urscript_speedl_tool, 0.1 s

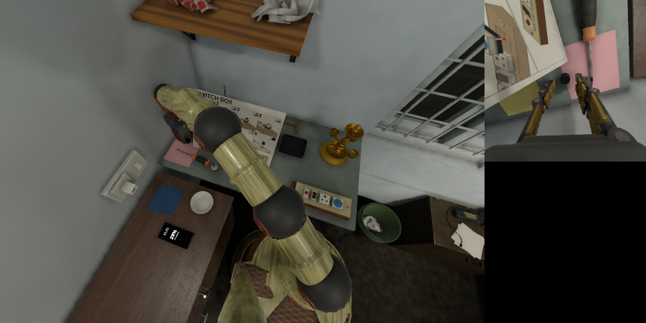R -293 797 550, 1 100 1, -57 1 -82, 47. Base. Camera 854, 0 89 45, 100 0 0

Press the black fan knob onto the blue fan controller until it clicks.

speedl(in_tool([0.004, 0.001, 0.076, 0.00, 0.00, 0.00]), a=5)
rq_move(165)
set_base([0.000, 0.000, 0.00])
